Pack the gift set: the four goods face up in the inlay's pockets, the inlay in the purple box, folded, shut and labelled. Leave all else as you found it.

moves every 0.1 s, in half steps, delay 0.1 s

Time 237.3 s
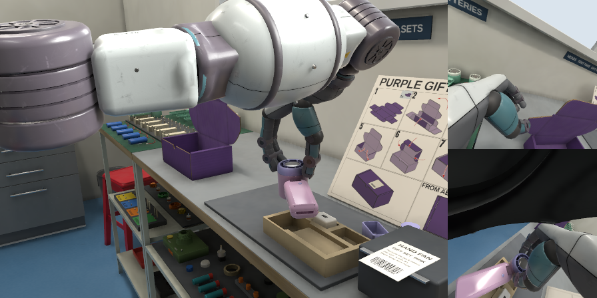C516 R527562425502600505427498568046t521524653i530590654m506589654e453513353 L464551594547558433418500442030t522467653i530417655m506417654e303511630

R493500485494462502500
R493500485494460500500
R493502487496462500500e512494521
R493506487496466500500e509496517
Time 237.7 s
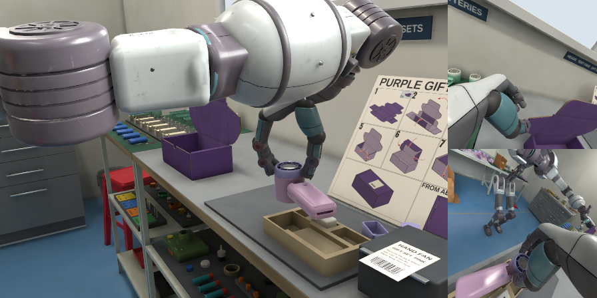C516 R525562422500600503410499543046t521524653i530590654m506589654e456513359 L464551594547558433418500442030t522467653i530417655m506417654e303511630

R495516488496474500500e507500513
R498530494496484500500e501510508
R500530498e502506506
R500518500
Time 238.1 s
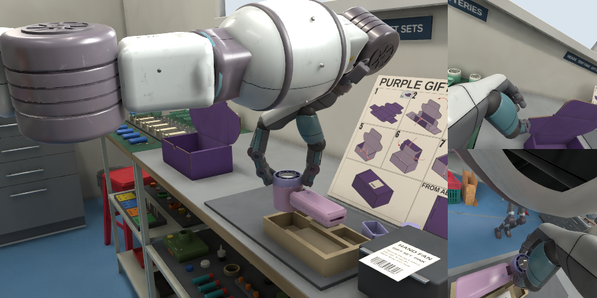C516 R524567420499600502405499531046t521524653i530590654m506589654e457514361 L464551594547558433418500442030t522467653i530417655m506417654e303511630

hold
hold
hold
hold
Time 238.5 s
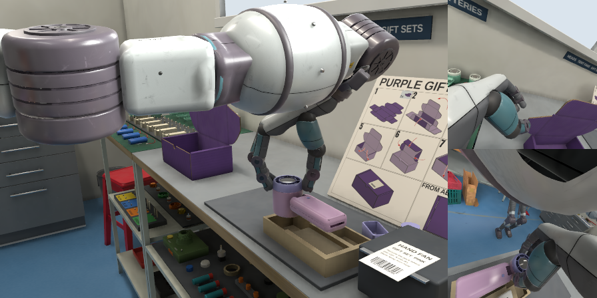C516 R524568420499600501405499532046t521524653i530590654m506589654e457514361 L464551594547558433418500442030t522467653i530417655m506417654e303511630

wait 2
R500504504496500498500
R501510508494500497500
R501516512492500497500
R501516512492502497500
